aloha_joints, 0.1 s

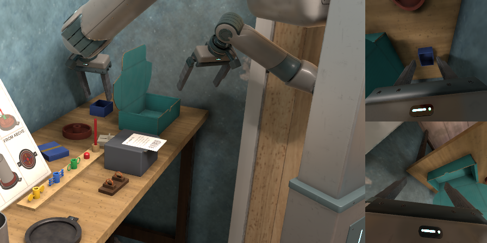R joints 5 12 -37 124 -14 -98 47, 506 -134 150, 55 -12 -83, 21 98 0, 128. L joints 48 16 -53 55 57 -62 -31, 755 102 76, 22 -34 -92, 83 56 -1, 70. Torso joints 931. Base. Camera -508 824 575, 69 -61 -37, -64 -76 6
[0.836, 0.272, -0.928, 0.963, 1.002, -1.088, -0.541, 0.54, 0.083, 0.209, -0.642, 2.160, -0.246, -1.705, 0.817, 1.00, 0.931, 0.000, 0.000, 0.000]

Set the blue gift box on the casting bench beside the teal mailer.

[0.836, 0.255, -0.930, 0.930, 0.998, -1.062, -0.567, 0.54, 0.083, 0.210, -0.642, 2.160, -0.246, -1.705, 0.817, 1.00, 0.931, 0.000, 0.000, 0.000]
